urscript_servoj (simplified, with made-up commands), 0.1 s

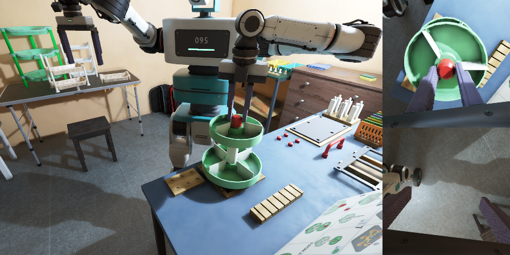R joints 114 -5 66 121 56 98 57, 183 -487 341, 0 0 -100, 0 -100 0, 128. L joints 97 44 -81 122 -79 99 -109, 360 154 237, 0 0 -100, 15 99 0, 34. Torso joints 390. Base. Camera 927 126 517, -85 -18 -50, -21 98 0
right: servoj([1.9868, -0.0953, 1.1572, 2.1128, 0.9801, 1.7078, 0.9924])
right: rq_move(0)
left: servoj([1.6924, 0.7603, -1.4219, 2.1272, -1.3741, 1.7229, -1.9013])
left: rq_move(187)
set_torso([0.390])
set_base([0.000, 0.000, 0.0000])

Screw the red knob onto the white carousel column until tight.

right: servoj([1.9862, -0.0948, 1.1579, 2.1146, 0.9811, 1.7065, 0.9911])
left: servoj([1.6883, 0.7617, -1.4184, 2.1328, -1.3764, 1.7229, -2.2108])
left: rq_move(206)
set_base([0.000, 0.000, -0.0002])
